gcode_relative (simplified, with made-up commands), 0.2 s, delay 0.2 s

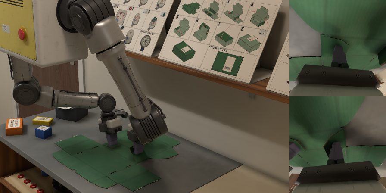R 358 -83 46, 0 10 -100, -1 -100 -10, 0. L 359 83 21, 0 -21 -98, -1 -98 21, 0. Base. Camera -735 -1294 855, 64 69 -34, 74 -68 1

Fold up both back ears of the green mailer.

T1 G91 G1 X0.0 Y4.8 Z-6.3 A1.1 B-0.1 C0.0 S0.1
